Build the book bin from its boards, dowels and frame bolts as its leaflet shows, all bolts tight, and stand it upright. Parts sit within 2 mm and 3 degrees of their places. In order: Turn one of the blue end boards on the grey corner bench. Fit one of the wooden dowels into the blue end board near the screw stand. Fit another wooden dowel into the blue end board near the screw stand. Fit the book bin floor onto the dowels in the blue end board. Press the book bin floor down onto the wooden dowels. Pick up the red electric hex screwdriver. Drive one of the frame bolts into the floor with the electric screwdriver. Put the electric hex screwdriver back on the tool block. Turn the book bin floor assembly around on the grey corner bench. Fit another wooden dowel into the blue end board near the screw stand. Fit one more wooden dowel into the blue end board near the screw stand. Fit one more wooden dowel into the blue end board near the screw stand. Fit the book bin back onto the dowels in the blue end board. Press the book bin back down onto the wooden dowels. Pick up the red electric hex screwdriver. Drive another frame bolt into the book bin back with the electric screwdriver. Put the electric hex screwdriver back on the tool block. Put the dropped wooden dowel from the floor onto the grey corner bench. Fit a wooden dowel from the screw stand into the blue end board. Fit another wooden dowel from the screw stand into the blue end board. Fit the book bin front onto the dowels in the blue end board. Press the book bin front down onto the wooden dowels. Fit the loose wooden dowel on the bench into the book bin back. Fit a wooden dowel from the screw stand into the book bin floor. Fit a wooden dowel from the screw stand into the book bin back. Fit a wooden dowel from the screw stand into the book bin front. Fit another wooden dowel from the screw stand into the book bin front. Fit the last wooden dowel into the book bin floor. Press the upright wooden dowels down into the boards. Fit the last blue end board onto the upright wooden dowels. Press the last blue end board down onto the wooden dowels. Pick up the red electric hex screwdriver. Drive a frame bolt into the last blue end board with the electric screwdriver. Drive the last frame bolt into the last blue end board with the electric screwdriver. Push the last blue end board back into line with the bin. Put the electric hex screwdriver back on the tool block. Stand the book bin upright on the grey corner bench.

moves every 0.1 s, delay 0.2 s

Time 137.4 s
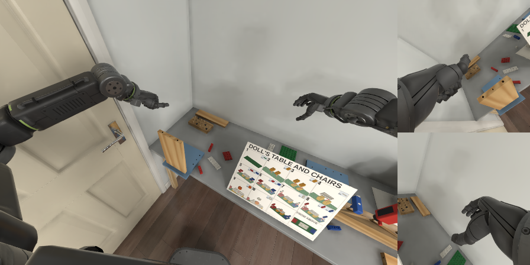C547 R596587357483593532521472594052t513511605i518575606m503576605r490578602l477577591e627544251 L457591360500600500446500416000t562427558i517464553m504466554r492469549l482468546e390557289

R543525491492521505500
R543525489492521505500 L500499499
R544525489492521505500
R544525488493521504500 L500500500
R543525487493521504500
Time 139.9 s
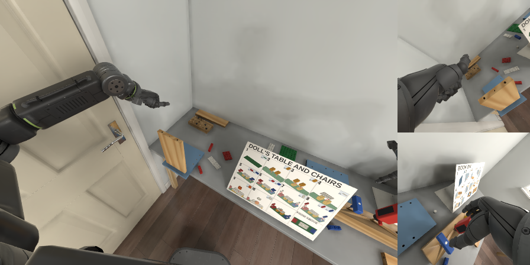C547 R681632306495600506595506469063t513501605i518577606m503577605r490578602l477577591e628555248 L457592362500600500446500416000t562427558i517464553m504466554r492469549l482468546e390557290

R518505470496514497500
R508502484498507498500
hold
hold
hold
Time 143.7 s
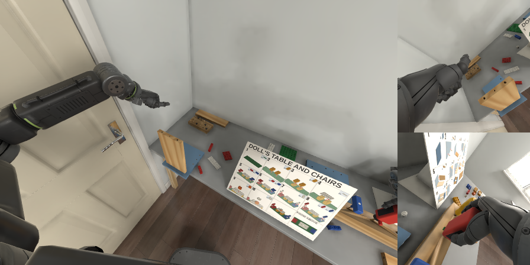C547 R692654291500600500584500446046t513509605i518571606m503566605r490568602l477569592e621573260 L457592362500600500446500416000t562427558i517464553m504466554r492469549l482468546e390557290

Rt500499500i500495500m500501500r500495500
Ri500495500m500501500r500494500
Ri500494500r500499500l500501500
Ri500494500
Ri500493500
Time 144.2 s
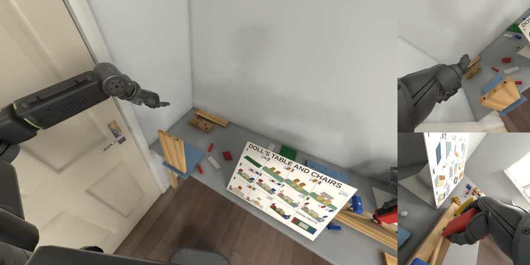C547 R692654291500600500584500446041t513510605i518564606m503564606r490562603l477575592e621573260 L457592362500600500446500416000t562427558i517464553m504466554r492469549l482468546e390557290

Rt500510499i500495499m500497499r500498499l500499500
Rt502527494i499487496m500493498r500496499
Rt504541487i499480493m500489497r500494499l500498501
Rt504542484i499477492m500489497r500494499l500497501
Rt504542483i500474491m501487496
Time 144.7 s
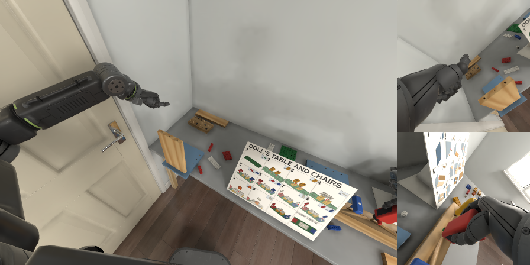C547 R692654291500600500584500446039t513510605i518561606m503562605r490561602l477575592e621573260 L457592362500600500446500416000t562427558i517464553m504466554r492469549l482468546e390557290

Rr501493498l500499500
hold
hold
hold
hold
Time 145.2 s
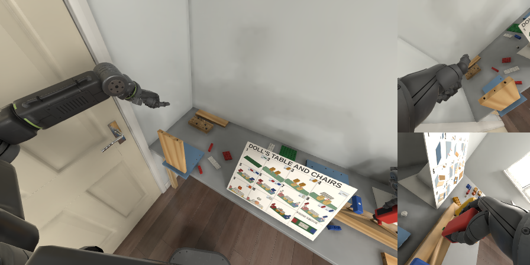C547 R692654291500600500584500446036t514512604i521560606m504561605r490561602l477572592e621573260 L457592362500600500446500416000t562427558i517464553m504466554r492469549l482468546e390557290

R498498499
hold
hold
hold
R499484499
R499470499
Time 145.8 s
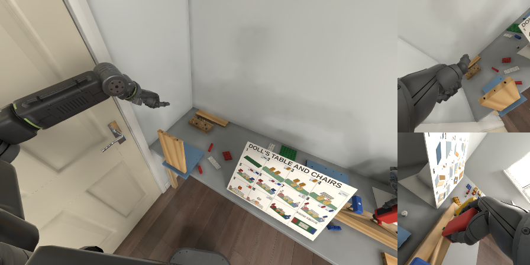C547 R692654291500600500584500446036t514512604i521560606m504561605r490561602l477573592e621573260 L457592362500600500446500416000t562427558i517464553m504466554r492469549l482468546e390557290

R499459498
R498457498
R498457498
R498458499
R498469499
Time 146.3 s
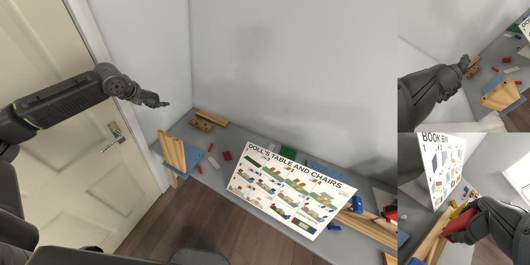C547 R692644290500600500584500446036t514512604i521560606m505561605r490561602l477573592e626563254 L457592362500600500446500416000t562427558i517464553m504466554r492469549l482468546e390557290

hold
hold
hold
hold
Ri495494499m498492500r499492500l500499500
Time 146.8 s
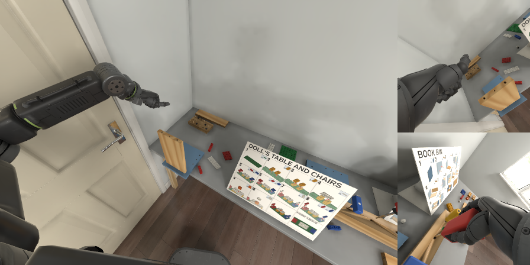C547 R692633291500600500584500446036t514512604i521560606m505561605r490561602l477573592e628558249 L457592362500600500446500416000t562427558i517464553m504466554r492469549l482468546e390557290

Ri495490499m498491501
Ri495487498m499490499r499491499
Rt500537485i497483497m501485497r501488497
hold
Rt498536485i500483497r502490498
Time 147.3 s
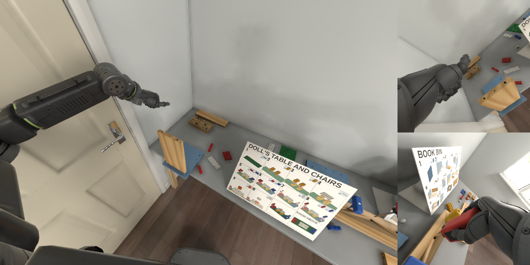C547 R692633291500600500584500446035t517517604i515566607m502564608r488561604l476572592e628558248 L457592362500600500446500416000t562427558i517464553m504466554r492469549l482468546e390557290

hold
hold
hold
R502489519500493500500
R505481539500485500500
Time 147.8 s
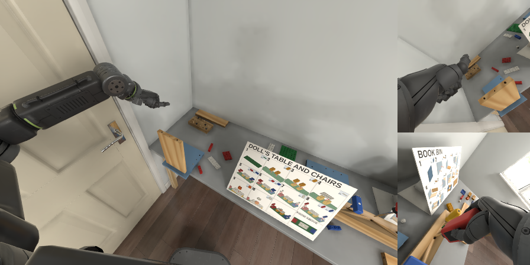C547 R692633291500600500584500446035t517516604i513565606m502563608r488560604l476571592e628558248 L457592362500600500446500416000t562427558i517464553m504466554r492469549l482468546e390557290

R507474554500480499500
R506473557500478499500
R502474555500478499500
R495477551500479499500
R482481544500480499500
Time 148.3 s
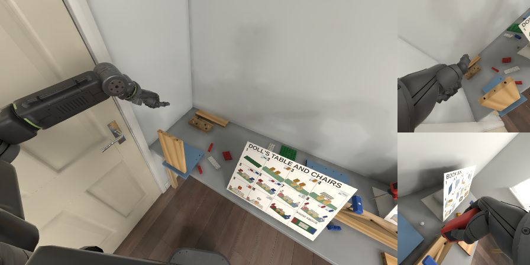C547 R695625308500600499594500467035t518516604i513565606m502563608r488560604l476572592e624559260 L457592362500600500446500416000t562427558i517464553m504466554r492469549l482468546e390557290

R469485538500480499500
R456488530500481499500
R447492525500482499500
R441494523500482500500
R438495523500482500500
